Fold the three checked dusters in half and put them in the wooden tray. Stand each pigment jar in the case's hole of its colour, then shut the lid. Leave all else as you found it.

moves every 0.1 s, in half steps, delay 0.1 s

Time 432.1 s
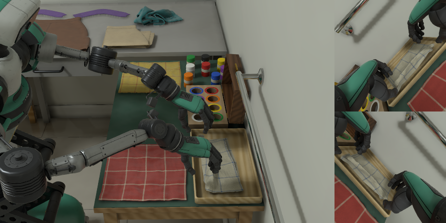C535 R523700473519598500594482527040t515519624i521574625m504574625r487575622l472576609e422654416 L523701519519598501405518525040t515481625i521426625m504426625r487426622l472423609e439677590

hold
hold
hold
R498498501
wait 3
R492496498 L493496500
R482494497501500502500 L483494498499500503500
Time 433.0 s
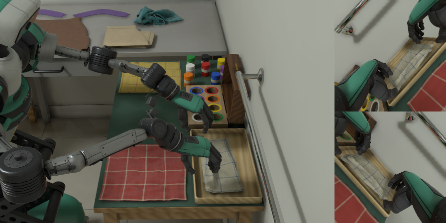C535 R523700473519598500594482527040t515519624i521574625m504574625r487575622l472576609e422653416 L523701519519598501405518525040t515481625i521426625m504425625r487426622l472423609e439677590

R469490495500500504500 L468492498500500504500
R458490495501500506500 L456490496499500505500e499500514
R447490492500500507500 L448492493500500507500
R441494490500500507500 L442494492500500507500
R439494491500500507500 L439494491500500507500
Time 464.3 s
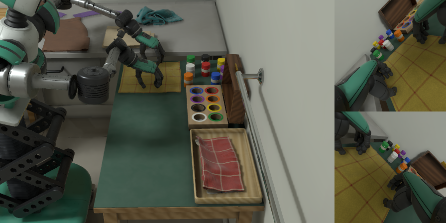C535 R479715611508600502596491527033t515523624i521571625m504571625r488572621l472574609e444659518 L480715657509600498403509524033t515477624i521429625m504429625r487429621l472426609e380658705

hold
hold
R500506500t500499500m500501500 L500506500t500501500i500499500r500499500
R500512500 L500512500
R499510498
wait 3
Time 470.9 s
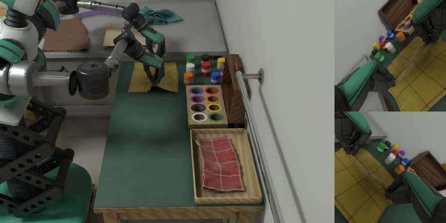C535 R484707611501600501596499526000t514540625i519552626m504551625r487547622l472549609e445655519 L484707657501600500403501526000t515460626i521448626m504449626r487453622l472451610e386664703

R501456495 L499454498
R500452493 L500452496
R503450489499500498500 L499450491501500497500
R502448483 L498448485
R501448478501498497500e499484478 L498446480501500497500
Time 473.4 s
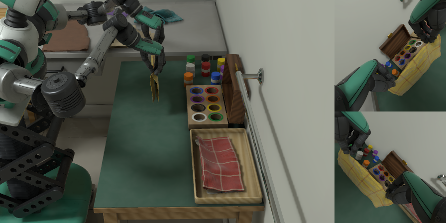C535 R487675567510600500596491527000t514540625i519552626m504551625r487547622l472549609e431645480 L486674613510600501403510524000t515460626i521448626m504449626r487453622l472451610e421670682

R502498455499500498500 L501498458
R502498460 L501498462
R501498467 L502498468
R501498474 L502500476
R501500481 L500500484
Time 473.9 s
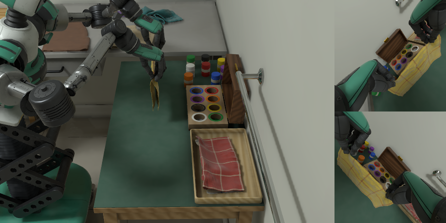C535 R488674558511599500596490527000t514540625i519552626m504551625r487547622l472549609e426646473 L487674603510600501403509524000t515460626i521448626m504449626r487453622l472451610e427671675

R500500488 L499498491
hold
L500500500
hold
hold
hold
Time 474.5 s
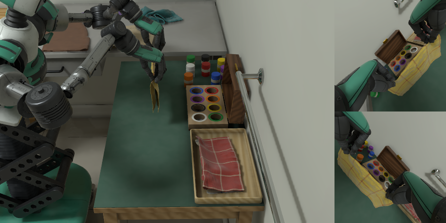C535 R488674556510599500596490527000t514540625i519552626m504551625r487547622l472549609e425646472 L487674602510599500403510524000t515460626i521448626m504449626r487453622l472451610e428671674

hold
R500500500 B500499500
B500493500
B500481500
B500467501
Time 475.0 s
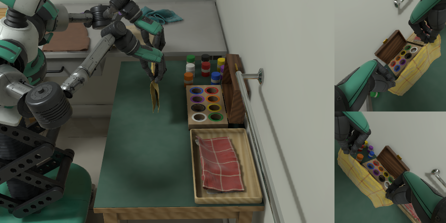C535 R488674555510599500596490527000t514540625i519552626m504551625r487547622l472549609e425646469 L487674601510599500403510524000t515460626i521448626m504449626r487453622l472451610e428671671

R500500488503500501500 B500455501
B500446501
R500500496 B501441501
B501440502
B501442502
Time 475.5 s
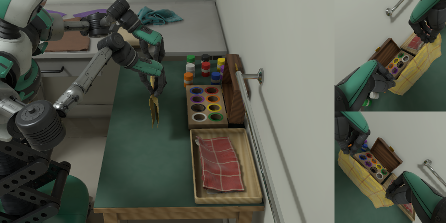C535 R488674529510599501596490528000t514540625i519552626m504551625r487547622l472549609e426646441 L487674575510599500403510524000t515460626i521448626m504449626r487453622l472451610e428671644

B500447501
B500455501
B500466500
B500480500
L501500509
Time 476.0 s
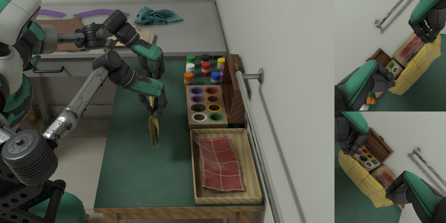C535 R489674505510599501595490528000t514540625i519552626m504551625r487547622l472549609e426646420 L488674551510599501403509524000t515460626i521448626m504449626r487453622l472451610e428671623

hold
hold
hold
hold
hold
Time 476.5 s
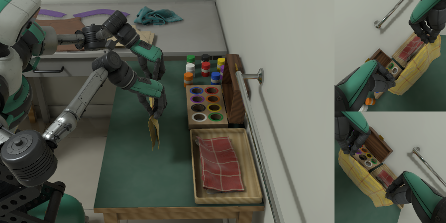C535 R489674506510599501595490528000t514540625i519552626m504551625r487547622l472549609e427646421 L488674552510600500403510523000t515460626i521448626m504449626r487453622l472451610e428671623

hold
hold
hold
hold
hold
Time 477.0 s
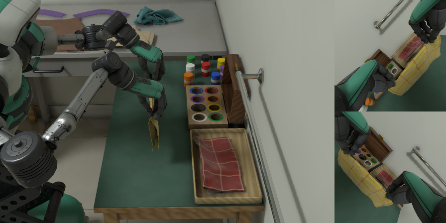C535 R489674505510599501595490528000t514540625i519552626m504551625r487547622l472549609e427646420 L488674551510600501403510524000t515460626i521448626m504449626r487453622l472451610e428671623

hold
hold
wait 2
R501500497 L501500497
R501500495 L501500495
R505500488499500498500 L504498491499500498500
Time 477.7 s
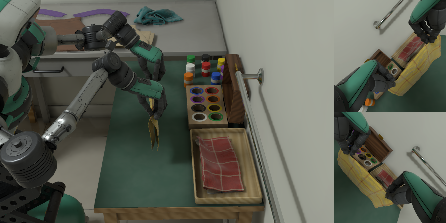C535 R489674505510599501595490528000t514540625i519552626m504551625r487547622l472549609e426646420 L488674550510600501403510524000t515460626i521448626m504449626r487453622l472451610e428671622

R507498484 L505498485
R509498479501500497500 L509500479501500497500
R512498472501500497500 L513500474501500497500
R514500469500500496500 L515498470500502496500
R518500467499502494500 L518498467500502493500
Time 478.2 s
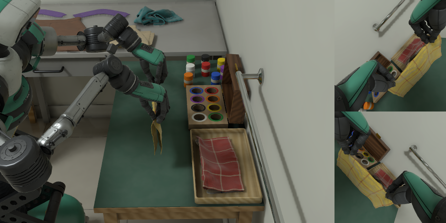C535 R492674499513599501595488528000t514540625i519552626m504551625r487547622l472549609e423647417 L491674545512599500404512524000t515460626i521448626m504449626r487453622l472451610e431671618

R521498465499500494500 L520500467500500493500
R524498463500500493500 L523500464500500493500
R524498463500500493500 L526500464500502493500
R527500463500502493500 L528498465500502493500
R529500467500500493500 L529498467500500493500
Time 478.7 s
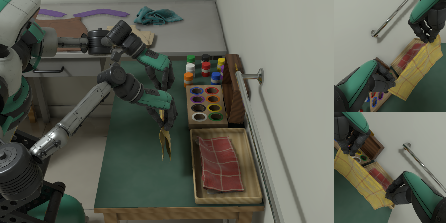C535 R498674490519598501594482527000t514540625i519552626m504551625r487547622l472549609e419649413 L498674536518598501405517525000t515460626i521448626m504449626r487453622l472451610e436670610

R532500467500500493500 L530500468499500491500
R533498469498500492500 L532500472499500491500
R533498474499500491500 L534500475499500491500
R535500477499500491500 L535498477499500491500
R538500478499500491500 L538500478499500491500
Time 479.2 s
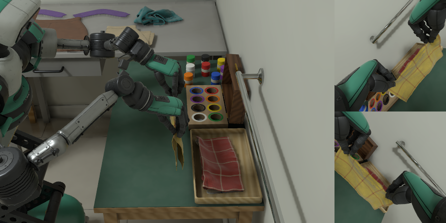C535 R508674483525597500593476528000t514540625i519552626m504551625r487547622l472549609e418650412 L507674529525597501406524524000t515460626i521448626m504449626r487453622l472451610e439670603

R541500479499500491500 L541500479499500491500
R541500479499500491500 L542500480499500491500
R542500480501500490500 L543500482498500489500e508492482
R544500481501500490500 L544500481500502488500
R547502484501500490500 L544500484500502488500
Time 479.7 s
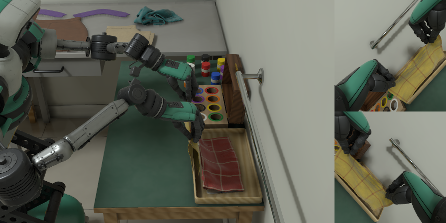C535 R519674477532595501591469527000t514540625i519552626m504551625r487547622l472549609e419652413 L518675523532595500408531525000t515460626i521448626m504449626r487453622l472451610e441668597

R546502487498500489500 L546500487501500490500
R544500488498500489500 L545500490499500491500
R543500491500500488500e514498513 L543500491498500489500
R544504495501500490500 L544504495500500488500
R545506497500500488500 L545508497500500488500
